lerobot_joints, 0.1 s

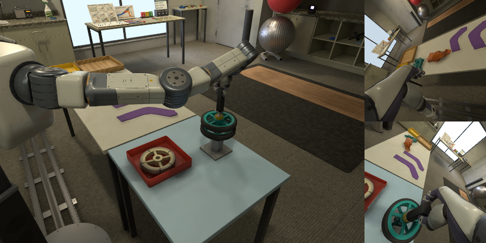R joints 78 59 -53 37 100 -89 -71, 593 -575 327, 0 0 -100, 67 74 0, 28, tips 16 27 124, 24 69 126, 7 70 125, -10 43 56, -22 42 51. L joints -17 69 51 120 77 -92 14, 404 477 397, 0 0 -100, -100 0 0, 96, tips 15 12 123, 21 -106 124, 4 -106 125, -13 -107 122, -28 -104 102. Torso joints 740. Base. Camera -328 -791 765, 77 34 -54, 40 -92 0
{"right_j1.pos": 78.0, "right_j2.pos": 58.9, "right_j3.pos": -53.5, "right_j4.pos": 37.3, "right_j5.pos": 100.5, "right_j6.pos": -88.9, "right_j7.pos": -71.0, "right_grip.pos": 29, "right_thumb_x.pos": 15.5, "right_thumb_y.pos": 27.0, "right_thumb_z.pos": 124.0, "right_index_x.pos": 23.8, "right_index_y.pos": 69.5, "right_index_z.pos": 125.6, "right_middle_x.pos": 6.7, "right_middle_y.pos": 69.7, "right_middle_z.pos": 125.5, "right_ring_x.pos": -10.4, "right_ring_y.pos": 42.6, "right_ring_z.pos": 55.9, "right_little_x.pos": -21.9, "right_little_y.pos": 41.6, "right_little_z.pos": 51.2, "left_j1.pos": -16.8, "left_j2.pos": 69.5, "left_j3.pos": 50.9, "left_j4.pos": 120.3, "left_j5.pos": 77.4, "left_j6.pos": -92.0, "left_j7.pos": 13.7, "left_grip.pos": 100, "left_thumb_x.pos": 15.0, "left_thumb_y.pos": 12.0, "left_thumb_z.pos": 123.1, "left_index_x.pos": 21.1, "left_index_y.pos": -105.6, "left_index_z.pos": 124.2, "left_middle_x.pos": 4.0, "left_middle_y.pos": -106.2, "left_middle_z.pos": 125.3, "left_ring_x.pos": -12.6, "left_ring_y.pos": -106.9, "left_ring_z.pos": 121.5, "left_little_x.pos": -28.2, "left_little_y.pos": -104.4, "left_little_z.pos": 102.2, "t1.pos": 740.0, "forward.pos": 0.0, "left.pos": 0.0, "turn_left.pos": 0.0}

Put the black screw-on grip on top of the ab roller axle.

{"right_j1.pos": 77.1, "right_j2.pos": 59.2, "right_j3.pos": -53.2, "right_j4.pos": 37.7, "right_j5.pos": 100.8, "right_j6.pos": -88.4, "right_j7.pos": -71.2, "right_grip.pos": 13, "right_thumb_x.pos": 17.3, "right_thumb_y.pos": 46.9, "right_thumb_z.pos": 117.9, "right_index_x.pos": 22.5, "right_index_y.pos": 59.3, "right_index_z.pos": 123.1, "right_middle_x.pos": 5.7, "right_middle_y.pos": 60.5, "right_middle_z.pos": 122.8, "right_ring_x.pos": -10.6, "right_ring_y.pos": 43.0, "right_ring_z.pos": 55.7, "right_little_x.pos": -21.2, "right_little_y.pos": 40.7, "right_little_z.pos": 51.5, "left_j1.pos": -16.8, "left_j2.pos": 69.4, "left_j3.pos": 50.9, "left_j4.pos": 120.3, "left_j5.pos": 77.4, "left_j6.pos": -92.1, "left_j7.pos": 13.7, "left_grip.pos": 100, "left_thumb_x.pos": 15.0, "left_thumb_y.pos": 12.0, "left_thumb_z.pos": 123.1, "left_index_x.pos": 21.1, "left_index_y.pos": -105.6, "left_index_z.pos": 124.2, "left_middle_x.pos": 4.0, "left_middle_y.pos": -106.2, "left_middle_z.pos": 125.3, "left_ring_x.pos": -12.6, "left_ring_y.pos": -106.9, "left_ring_z.pos": 121.5, "left_little_x.pos": -28.2, "left_little_y.pos": -104.3, "left_little_z.pos": 102.2, "t1.pos": 740.0, "forward.pos": 0.0, "left.pos": 0.0, "turn_left.pos": 0.0}
